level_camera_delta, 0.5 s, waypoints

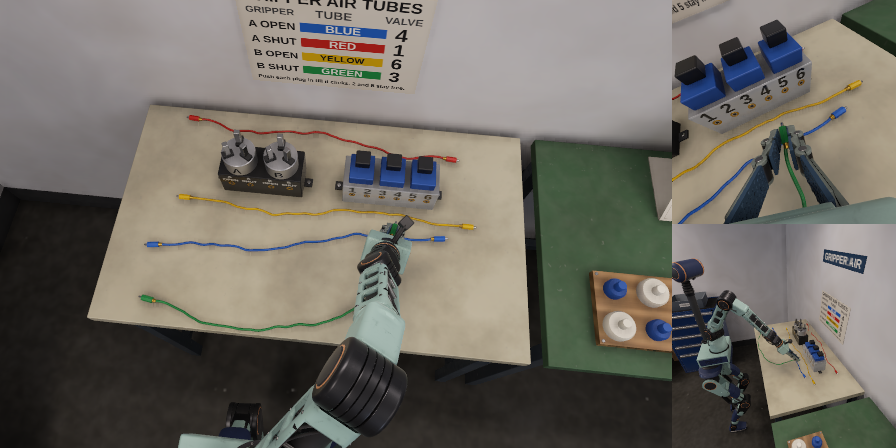R 149 1114 443, 21 76 61, 95 0 -32, 13. Base. Camera 1186, 1 92 38, 100 -1 0

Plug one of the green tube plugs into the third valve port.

R465506543500476500487 B500500500
